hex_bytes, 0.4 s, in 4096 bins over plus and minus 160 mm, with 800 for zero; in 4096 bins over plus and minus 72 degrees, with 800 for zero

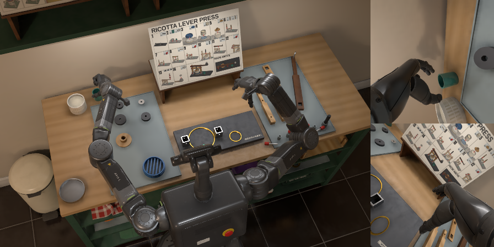R 275 1526 1059, 0 100 0, -57 0 82, 96, tips 15 -12 123, 21 106 124, 4 106 125, -13 107 122, -28 104 102. L -412 1633 1170, -70 71 13, -18 0 -98, 64, tips 15 -7 124, 24 -86 125, 7 -87 125, -10 -40 66, -21 -39 60. Base. Camera 1708, 1 86 51, 100 -1 0

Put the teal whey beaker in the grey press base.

8008008008008008000008008008008008008008008008008008008008008008008997FA88A800800800547800800800800800800800800800800800800800800800800800800
